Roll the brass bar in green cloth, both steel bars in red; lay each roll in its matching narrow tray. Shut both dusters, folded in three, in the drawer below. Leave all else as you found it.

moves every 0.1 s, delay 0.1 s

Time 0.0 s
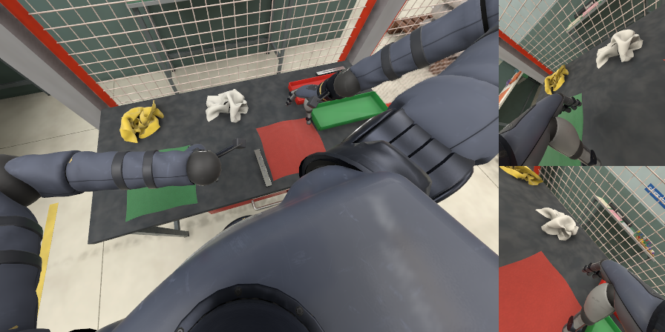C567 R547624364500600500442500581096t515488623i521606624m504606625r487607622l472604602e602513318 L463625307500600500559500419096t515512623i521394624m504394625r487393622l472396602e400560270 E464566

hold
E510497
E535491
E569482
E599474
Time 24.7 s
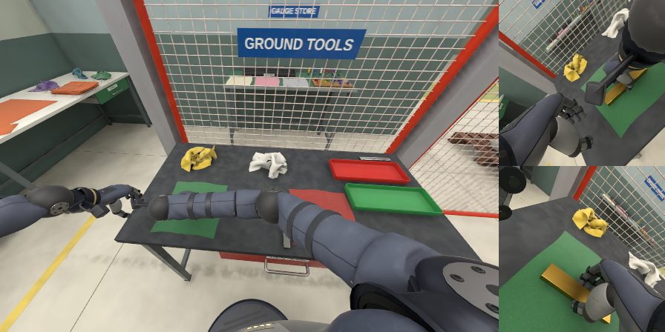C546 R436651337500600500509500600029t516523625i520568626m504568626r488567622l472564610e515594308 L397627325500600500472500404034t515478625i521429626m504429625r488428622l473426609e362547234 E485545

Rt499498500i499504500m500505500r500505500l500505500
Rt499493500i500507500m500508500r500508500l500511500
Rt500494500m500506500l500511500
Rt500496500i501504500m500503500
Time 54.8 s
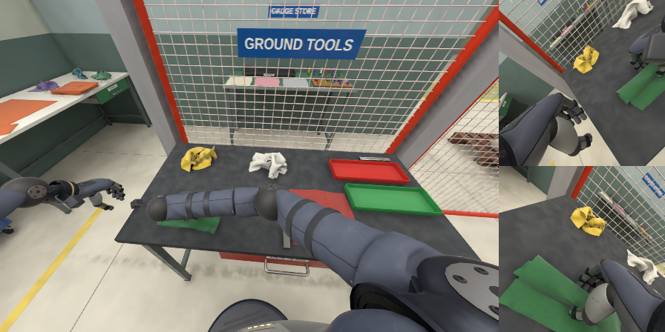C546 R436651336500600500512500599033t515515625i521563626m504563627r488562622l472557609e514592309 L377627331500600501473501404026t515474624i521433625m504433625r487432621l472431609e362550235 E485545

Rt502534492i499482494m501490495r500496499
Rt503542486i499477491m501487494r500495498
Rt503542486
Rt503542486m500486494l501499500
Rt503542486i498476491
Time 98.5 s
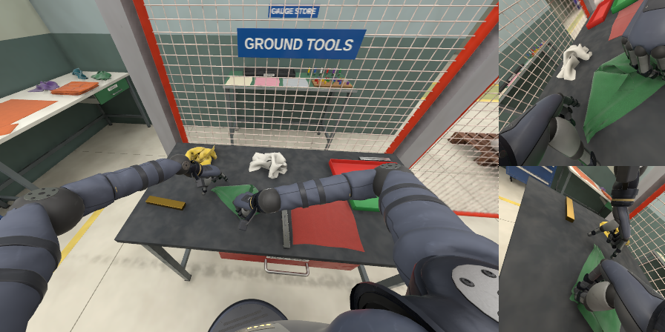C546 R492652332500600501425499566000t515541625i522550626m504549626r487547622l472549609e588580316 L460648366500600500424500435070t514512623i516396624m506457575r490460566l479461560e404570289 E485545

L500500499500506500500
L500500499500507500500t501489501i500510500
L500500499500506500500t501491500i499511500
L500501500500506500500t501491500i499511500
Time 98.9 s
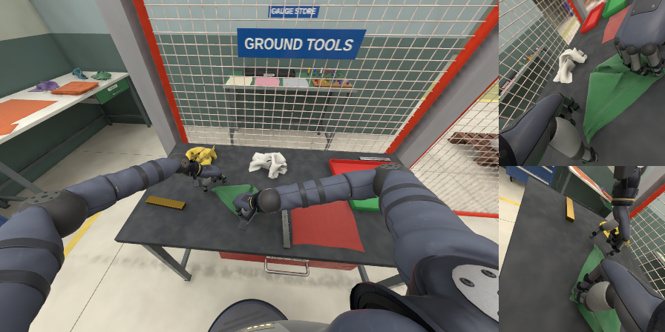C546 R492652332500600501425499566000t515541625i522550626m504549626r487547622l472549609e588580316 L460648366500600500419500442049t514499625i516414626m506457575r490460566l479461560e404572288 E485545

L500501500500507500500t500491500i499511500
L500501499500507500500t500490500i500512500
L501500499500506500500t500490500i500512500
L501500499500506500500t500491500i500507500
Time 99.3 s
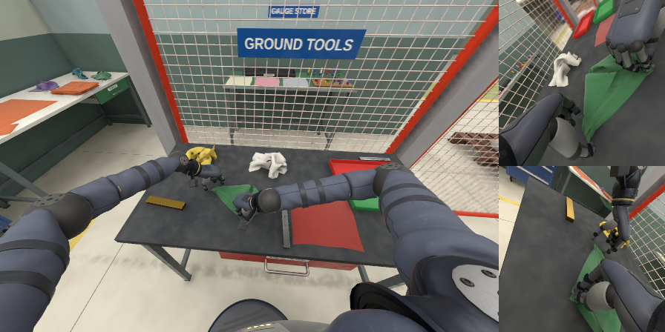C546 R492652332500600501425499566000t515541625i522550626m504549626r487547622l472549609e588580316 L460648365500600500413500451028t515486625i515430626m506457574r490460566l479461560e406574288 E485545

L500500500500506500500t500490500i500505500
L500500500500506500500t500490500
L500500500500506500500t500497499i500506499
L500500499500507500500t501488497i502515496m500500497r500500498l500500498
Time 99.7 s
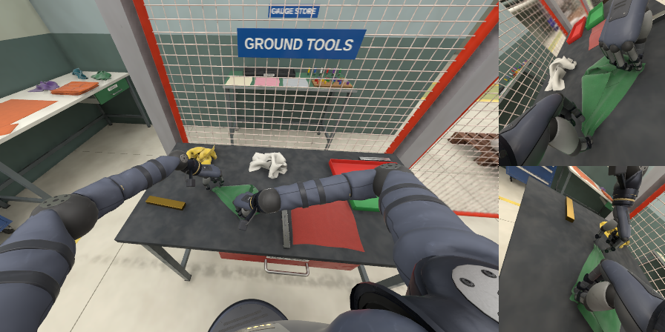C546 R492652332500600501425499566000t515541625i522550626m504549626r487547622l472549609e588580316 L460648365500600501409501459016t515476625i515434626m506457575r490460566l479461560e407576289 E485545

L500501499500507500500t500498499i500502499m500499500r501500500l500500499
L500501499499506500500t501490498i501506498m500500498r500500499l500500499
L500500499499506500500t500501501i499491502m500500502r500500501l500500501
L500500500500506500500m500500501
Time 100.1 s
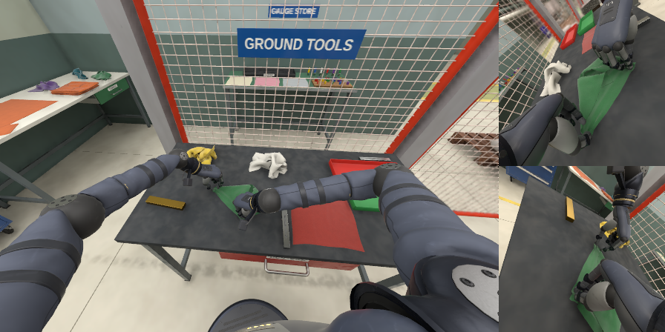C546 R492652332500600501425499566000t515541625i522550626m504549626r487547622l472549609e588580316 L460648364500600500405500469004t516468623i516442624m506456573r490460565l478461559e410577290 E485545

L500500500500507500500
L500500499500507500500
L500500499500506500500
L501500499500506500500
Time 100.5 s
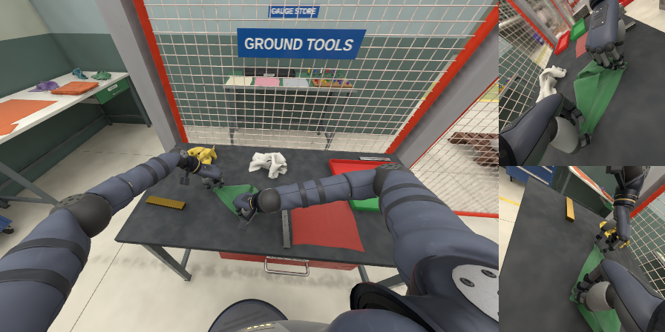C546 R492652332500600501425499566000t515541625i522550626m504549626r487547622l472549609e588580316 L460648364501600500402501478010t515471624i515435625m506456575r490460566l478461560e412578291 E485545

L500500500500506500500
L500501500500506500500
L500501499500507500500
L500500499500507500500
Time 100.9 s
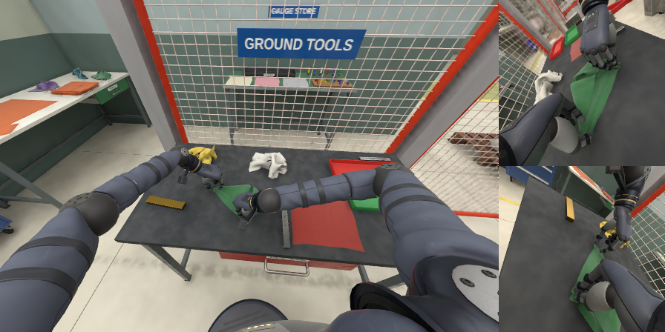C546 R492652332500600501425499566000t515541625i522550626m504549626r487547622l472549609e588580316 L460649364501600500401501487011t515471624i515435625m506456575r490460566l478461560e416578292 E485545

L500500500500506500500
L501500500500506500500
L500500499500505501500
hold
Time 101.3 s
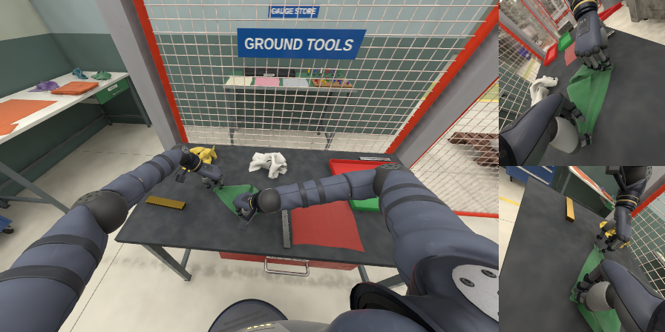C546 R492652332500600501425499566000t515541625i522550626m504549626r487547622l472549609e588580316 L460648363500600500400500498011t515471624i515435625m506456575r490460566l478461560e420578293 E485545

hold
L501502501500501500500
L502503502500502500500
L502504503500503500500
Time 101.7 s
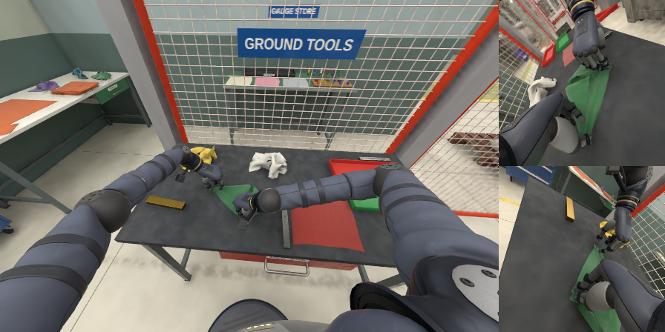C546 R492652332500600501425499566000t515541625i522550626m504549626r487547622l472549609e589580316 L461649364500600500400500500011t515471624i515435625m506456575r490460566l478461560e423578294 E485545

L501504502500504500500
L501505501
L500505500
L500504500
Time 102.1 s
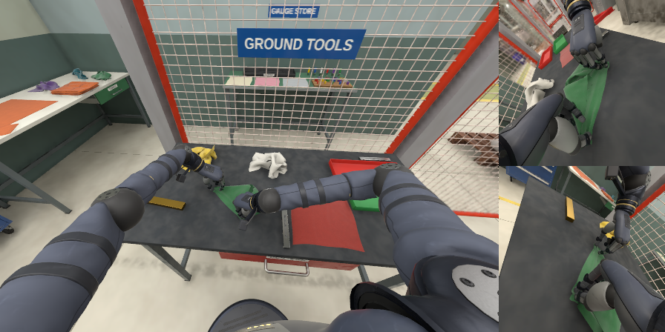C546 R492652332500600501425499566000t515541625i522550626m504549626r487547622l472549609e588580316 L461651364500600500400500503011t515471624i515435625m506456575r490460566l478461560e428579295 E485545

L500503501
hold
L500501500
Lt499501501
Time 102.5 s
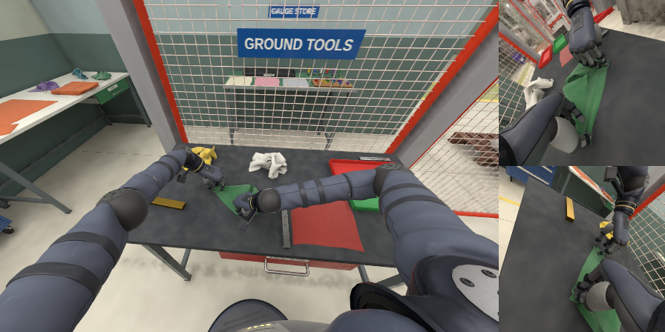C546 R492652332500600501425499566000t515541625i522550626m504549626r487547622l472549609e588580316 L461652364500600500400500503010t515471624i516436625m506456575r490460566l478461560e430579295 E485545

Li499499500
hold
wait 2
Lt500494500i501505500
hold
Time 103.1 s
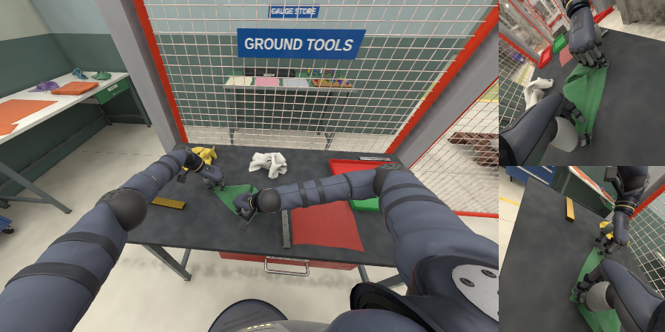C546 R492652332500600501425499566000t515541625i522550626m504549626r487547622l472549609e588580316 L461652364500600500400500503010t515471625i515436625m506456575r490460566l478461560e430579295 E485545

Lt500494500
Lt500494500i500505500
Lt500494500i500505500
Lt500494500i500505500
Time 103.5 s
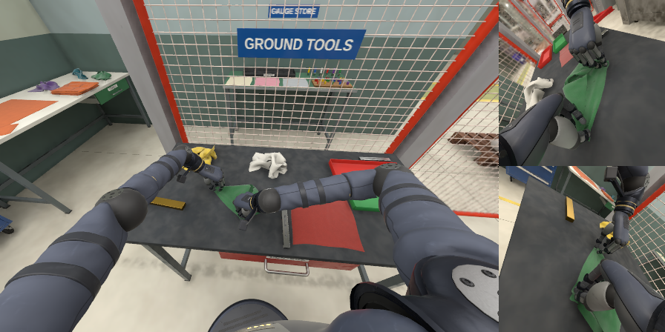C546 R492652332500600501425499566000t515541625i522550626m504549626r487547622l472549609e588580316 L461652364500600500400500503000t515463625i516442626m506456575r490460566l478461560e430579295 E485545

Lt500494500i501506500
Lt500493500i501506500
Lt500493499i501507499
Lt500494499i501507498
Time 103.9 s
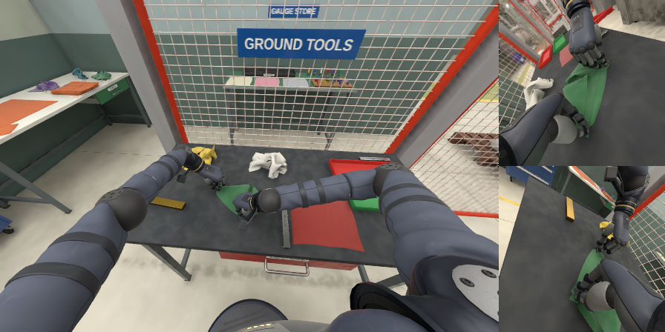C546 R492652332500600501425499566000t515541625i522550626m504549626r487547622l472549609e588580316 L461651364500600500400500503000t515457625i516446626m506456575r490460566l478461560e430579295 E485545

Lt501494498i501508498
Lt502481492i503520492m500500497r500500498l501500498
Lt504469484i506532483r500500497
Lt505464480i507535479m500500497l501499497
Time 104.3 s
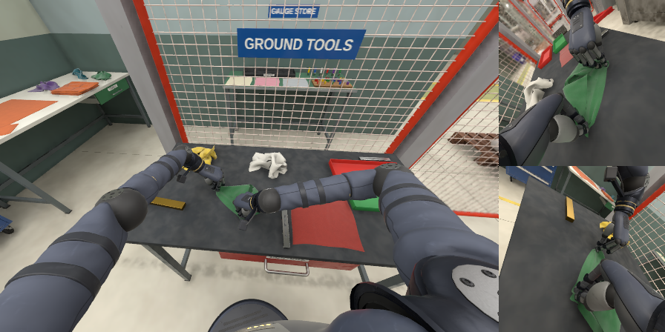C546 R492652332500600501425499566000t514541625i522551626m504549626r487547622l472549609e588580316 L461652364500600500400500503000t514456625i518449626m506456572r490460565l479461558e430579295 E485545

Lt506464481i506535479m500500497r500500497
Lm500500497r500500497l501500498
Lt511473486i505523485m500500497l500500498
Li504519487m500500497r500500497l500500498
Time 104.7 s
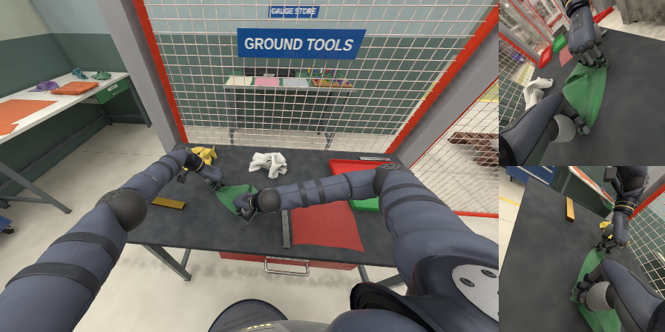C546 R492652332500600501425499566000t514541625i522551626m504549626r487547622l472549609e588580316 L461652364500600500400500503000t508447621i519462620m506454570r490460561l479460555e430579295 E485545

Ll500500498
Lt510474486i504520486m500500497r500499497l500499498
Lm500500497r500499497l500499498
Ll500499498
Lm500500497r500499498l500499498
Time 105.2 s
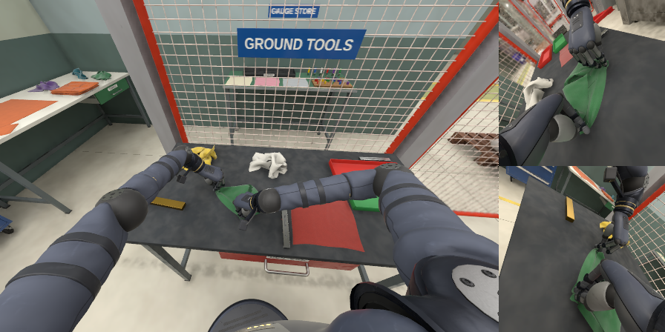C546 R492652332500600501425499566000t514541625i522551626m504549626r487547622l472549609e588580316 L461652364500600500400500503000t508445620i519463620m506452569r490459557l478459552e430579295 E485545

Lt511475487
Lr500499499
Lr499498499
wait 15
L500496500500499500500
L499491500500498500500
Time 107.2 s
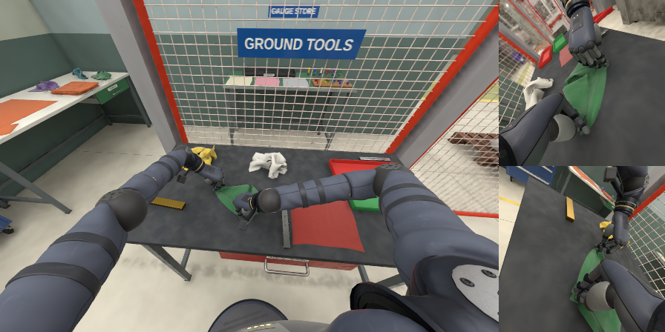C546 R492652332500600501425499566000t514541625i522551626m504549626r487547622l472549609e588580316 L461652364500600500400500503000t508445620i519463620m506451568r490457556l478458551e428579295 E485545

L498488500500496500500
L498488499500493500500e474492497
L496489498500489500500e467490493
L493490497500485500500
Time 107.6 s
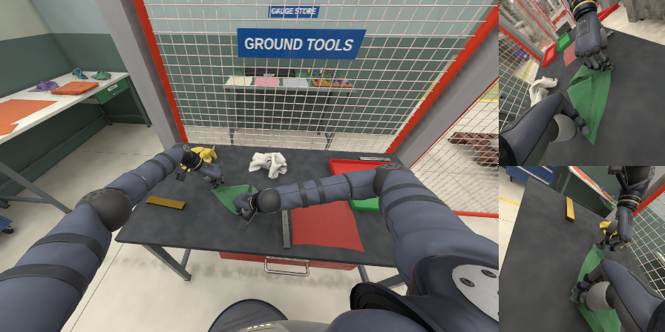C546 R492652332500600500425499566000t514541625i522551626m504549626r487547622l472549609e588580316 L460647364500600500400500494000t508445620i519463620m506451568r490457556l478458551e416576293 E485545

L491491496500483499500t509485493i502510495
L489492495500484499500t509493495i502504498m500500497r500499498l500499498
L490494494500487499500t507513503i499486506r500499499l500499499
L492496495500490500500t506512503m500503500r500501503l501501503
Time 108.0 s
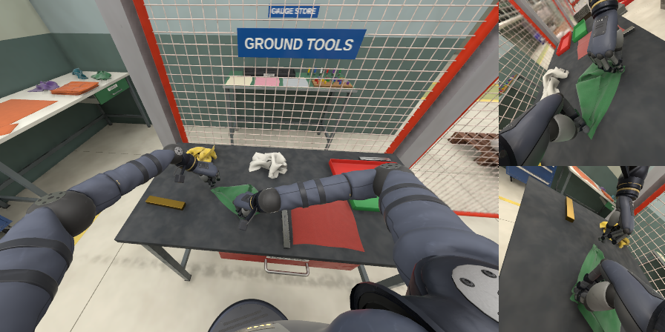C546 R492651332500600501425499566000t514541625i522551626m504549626r487547622l472549609e589580316 L457643362500600500404500473000t508446620i518460622m506452567r490457555l478458551e405573289 E485545

Lt506511504m501505503r500503507l501503506
L499500500t506504502i501493502
Lt505503502r500501503
Ll501500500
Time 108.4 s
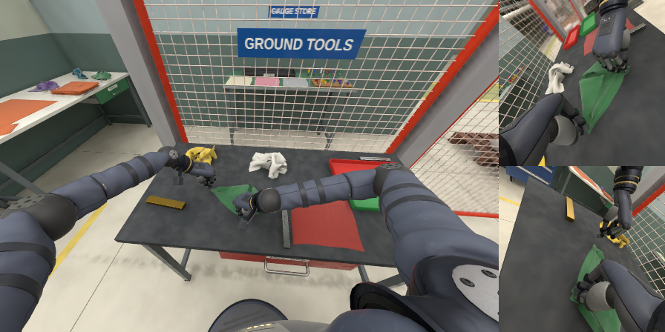C546 R492651332500600501425499566000t514541625i522551626m504549626r487547622l472549609e588580316 L455642361500600500407500465000t508451621i519457622m507456569r490459561l478460555e400572286 E485545

Lt503503501i501495502
Lt502510503i500488505m499500503
Lt501524506i500468508m499500520r500503512l502503504
Lt501544505i503453505m498476547r499493542l502503525
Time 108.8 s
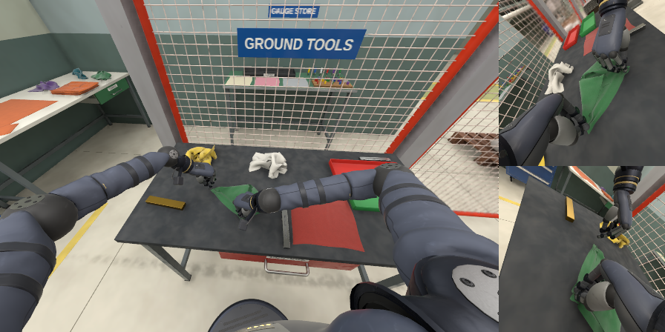C546 R492651332500600501425499566000t514541625i522551626m504549626r487547622l472549609e588580316 L455642361500600500406500465000t509459623i520445627m506457574r490460563l479461556e400572286 E485545

Lt502550500i503449498m498451552r497462559l498483548
Lt504536498m498440535r494433547l492447547
Lt504522496i501481495r499439520l490437525
Lt503511497m500481500l495454502
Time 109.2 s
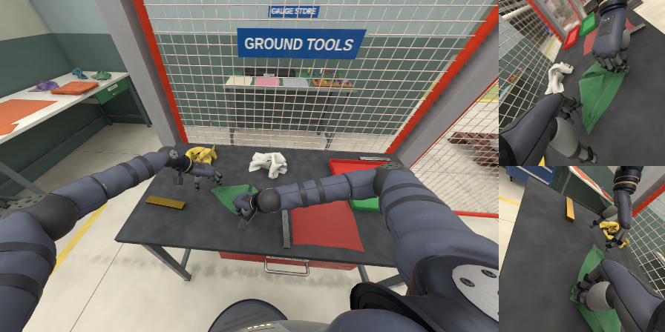C546 R492651332500600501425499566000t514541625i522551626m504549626r487547622l472549609e588580316 L455642361500600500406500465094t513507624i523396625m504401626r486404624l473419610e400572286 E485545

Lt501506498i499497499m500493499r502489498l499478493
Ll501490495
hold
R499502500 L498500500500499500500t501499501i499499500m500499500 B500500499
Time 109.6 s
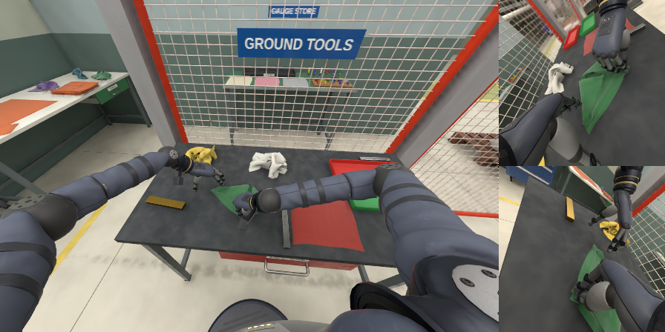C546 R492651332500600501425499566000t514541625i522551626m504549626r487547622l472549609e588580316 L455642361500600500406500465096t514513622i522394624m504394625r488393621l472396602e400572286 E485545

L497500500t501499501 B500500497
R498502499500499500500 L497500499 B500500494
R497502499e496498503 L496500499500499500500 B500500491
R497502500 L495500498 B500500488
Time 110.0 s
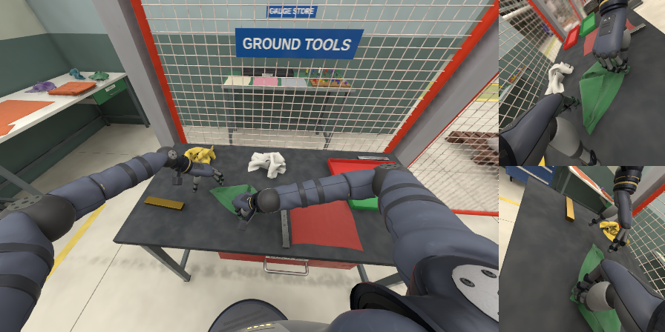C546 R491651332500600501424499565000t514541625i522551626m504549626r487547622l472549609e587579317 L453642361500600501407500463096t515512623i521394624m504394625r488393621l472395602e399572285 E485545

R495502500500499500500 L492500498499498500500 B500500486
R493502499500498499500 L490500497499498500500 B500500484
R491502499500497499500 L488500495500498500500 B500500482
R489502499499497500500 L486500494500497500500e488495493 B500500480
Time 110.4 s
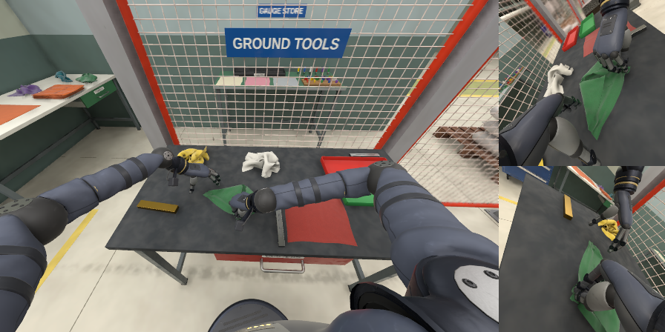C546 R487651331500600501422499562000t514541625i522551626m504549626r487547622l472549609e584579318 L449642359500600500408500461096t515512623i521394624m504394625r488393621l472395602e396571283 E485545

R488502498499497500500 L484500494500497500500 B500500479
R487502498500497500500 L482500494500496500500 B500500478
R486502498500497500500 L481501492500496500500 B500500478
R484502497500496500500 L480501491500496500500 B500500478
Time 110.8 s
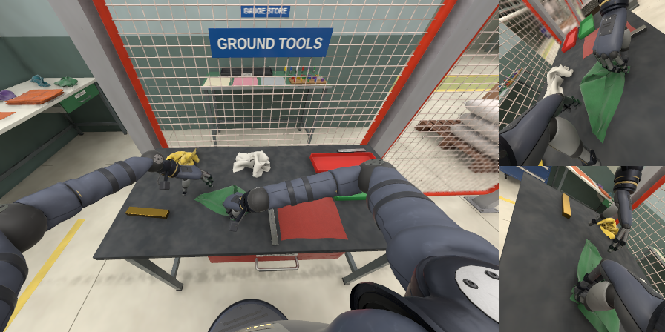C546 R481651330500600500419499558000t514541625i522551626m504549626r487547622l472549609e579580320 L441642356500600500410500456096t515512623i521394624m504394625r488393621l472395602e389570278 E485545

R484502497500496500500 L480500491500496500500 B500500478
R484502496500496499500 L480500491500496500500 B500500478
R485502496500496499500 L481500491500496500500 B500500479
R485502496500496500500 L481500490500496500500e487495487 B500500481
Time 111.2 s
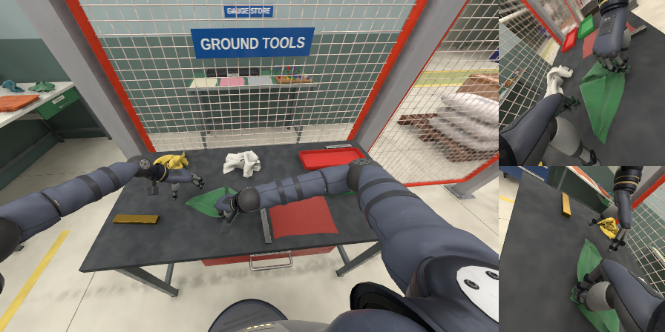C546 R475651329500600501416500554000t514541625i522551626m504549626r487547622l472549609e573581322 L433642352500600500413500451096t515512623i521394624m504394625r488393621l472395602e384570273 E485545

R485502496500496500500 L481500490500496500500e487494486 B500500483
R486502496500496500500 L483500491500496500500e489496488 B500500485
R487502496499497500500 L485501491499497500500 B500500486
R488502496499497500500e488498503 L486500493500497500500 B500500489
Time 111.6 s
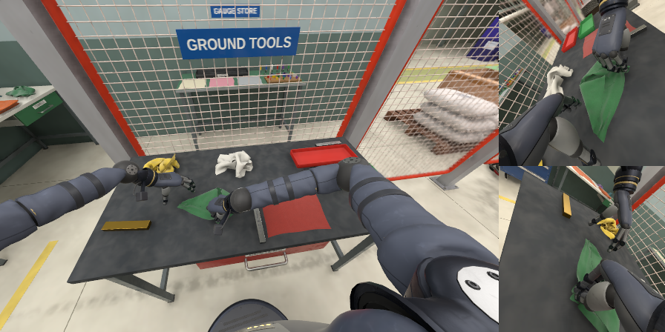C546 R468651327500600501412500548000t514541625i522551626m504549626r487547622l472549609e567581324 L425642348500600501416500445096t515512623i521394624m504394625r488393621l472395602e379568267 E485545

R490502497 L488500493500497500500 B500500492
R492502497500498500500 L490500494 B500500495
R493502497500498500500 L492500495500499500500
R495502498 L494500496500499500500
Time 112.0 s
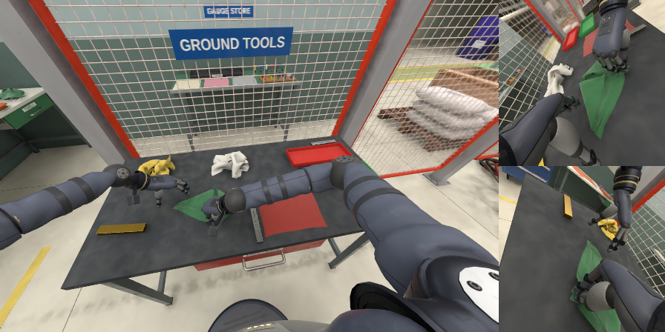C546 R464651326500600501411500545000t514541625i522551626m504549626r487547622l472549609e563581324 L420642345500600500418500443096t515512623i521394624m504394625r488393621l472395602e376567263 E485545

R496502498500499500500 L496501497500499500500
L498500499
R499502499 L498500500
L499500500
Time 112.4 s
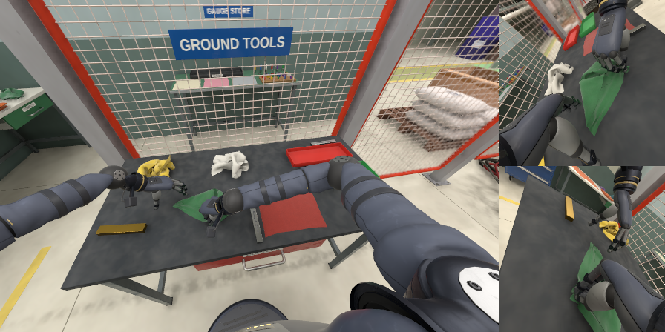C546 R463651325500600501410499544000t514541625i522551626m504549626r487547622l472549609e562581324 L419642344500600501419500442096t515512623i521394624m504394625r488393621l472395602e374567261 E485545

hold
hold
R500500500 L501500500500505500500t500497501i500503501m500502500r500502500l500501501
L502500501500510500500t500489501i500514501m500511500r500510500l500507504
L502501501500511500500t500487501i500516501m500512500r500512500l500509505
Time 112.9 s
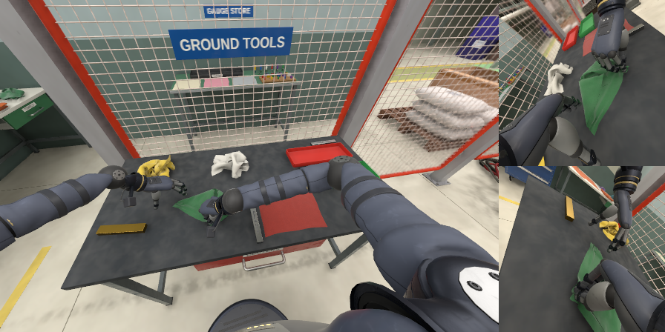C546 R463651325500600501410500544000t514541625i522551626m504549626r487547622l472549609e562581324 L419642344500600501416500446096t515511623i521396625m504395625r488395622l472396602e375568262 E485545

L502501501500511500500t500488500i500512500m500512500r500512500l500508504
L502501500500511500500t500489500i500511500m500512500r500512500l500509504
L502501501500511500500t500488500i500512500m500512500r500512500l500510503
L501501501500511500500t500487500i500512500m500512500r500512500l500510502
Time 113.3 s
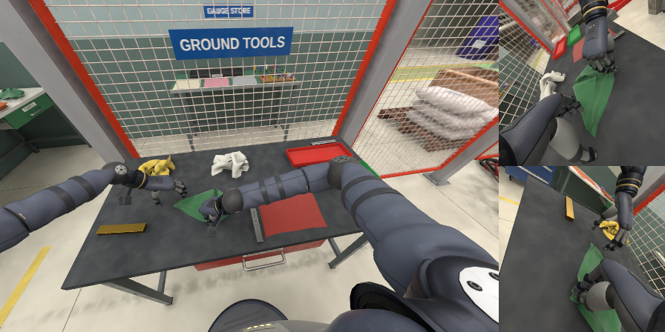C546 R463651325500600501410500544000t514541625i522551626m504549626r487547622l472549609e562581324 L420642344500600501408500461067t515495624i521414626m504411625r488411622l472407608e378570265 E485545

L502501501500511500500t500489500i500512500m500512500r500512500l500512501
L502501500499511500500t500490500i500510500m500512500r500512500l500511500
L502502500499511500500t500491500i500505500m500510500r500510500l500511500
L502502501500511500500t500497500i500504500m500505500r500505500l500503500
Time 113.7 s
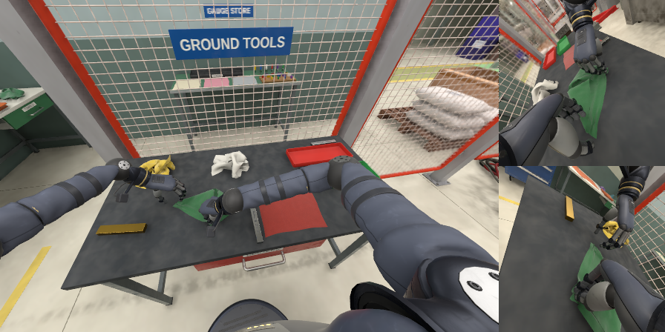C546 R463651325500600501410500544000t514541625i522551626m504549626r487547622l472549609e562581324 L421643344500600500402500478039t515481625i521428626m504426625r488426622l472422610e382572269 E485545

L502502500500511500500t500497500m500503500r500503500l500504500
L502502500500511500500m500501500e509499510
L502502500500511500500t501490498i500505499m500503499
L502502501500511500500t500497500i500501500m500501500
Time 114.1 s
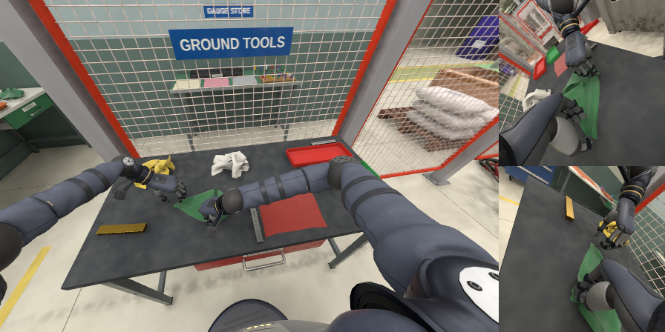C546 R463652325500600501410500544000t514541625i522551626m504549626r487547622l472549609e562581324 L421644344500600500400500495032t515477625i521431626m504430625r488430622l472427610e386573274 E485545

L502502501500511500500t500499500i500499500
L502502501500511499500t500503501m500499501
L501503500499511499500t500502500
L502503500499511500500
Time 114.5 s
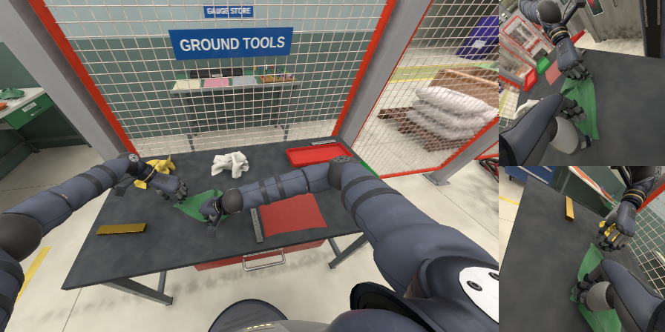C546 R463652325500600501410500544000t514541625i522551626m504549626r487547622l472549609e562581324 L422645345501600500401501510028t515474624i521431625m504431625r488430622l472428610e389574277 E485545

L502503501500511500500
L502503501500511499500
L502504500500511499500
L502504500500511500500
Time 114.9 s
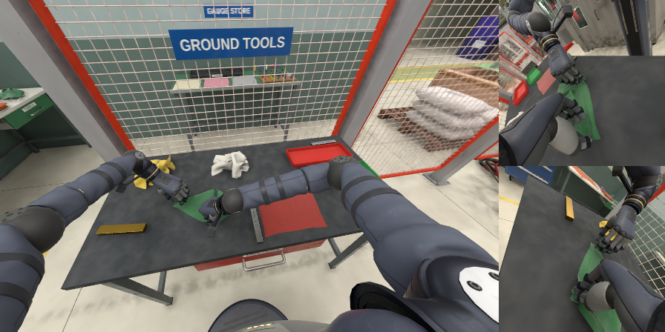C546 R463652325500600501410500544000t514541625i522551626m504549626r487547622l472549609e562581324 L423647345503600499404503529030t515476624i521431625m504431626r488430622l472428610e397576283 E485545

L502504500500512500500
L502504501500511500500
L502504501499510500500
L501502500499506500500
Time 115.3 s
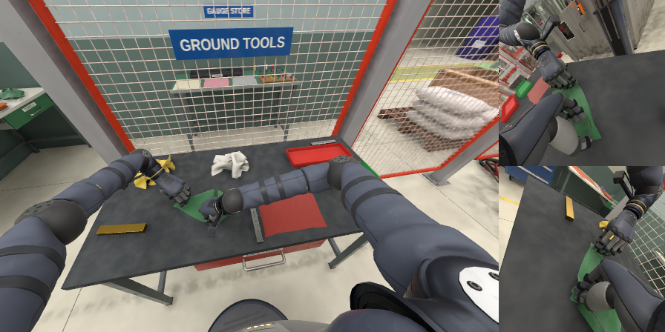C546 R463652325500600501410500544000t514541625i522551626m504549626r487547622l472549609e562581324 L424648345503600499411503545030t515476624i521431625m504431626r488430622l472428610e406577288 E485545

L500500500500502500500
hold
hold
L500500500
